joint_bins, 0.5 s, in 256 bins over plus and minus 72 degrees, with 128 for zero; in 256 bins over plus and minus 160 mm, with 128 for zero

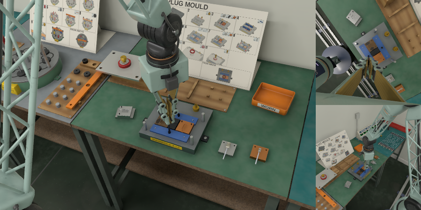R joints 13 23 132 0 26 117, 552 -122 904, 0 0 -100, 76 -65 0, 3. Torso joints 34. Base. Camera -55 -458 1672, 60 36 -72, 44 -90 -9

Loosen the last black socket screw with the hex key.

128 128 127 127 128 50 0 128 128 128 128
